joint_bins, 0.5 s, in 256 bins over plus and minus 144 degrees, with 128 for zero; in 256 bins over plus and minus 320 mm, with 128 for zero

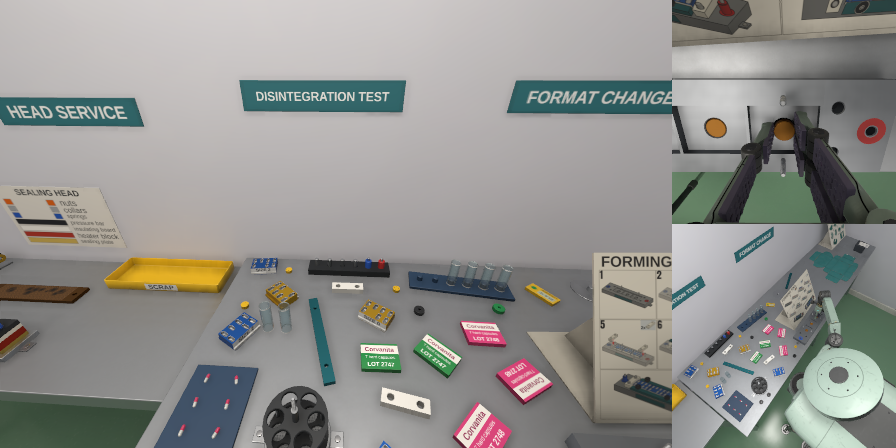R joints 93 97 -88 53 -85 96 -46, 490 -617 42, 0 0 -100, 10 -99 0, 23. Torso joints 604. Base. Camera 245 15 540, 86 14 -49, 16 -99 0

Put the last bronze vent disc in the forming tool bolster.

128 128 128 128 128 128 128 80 128 128 128 128
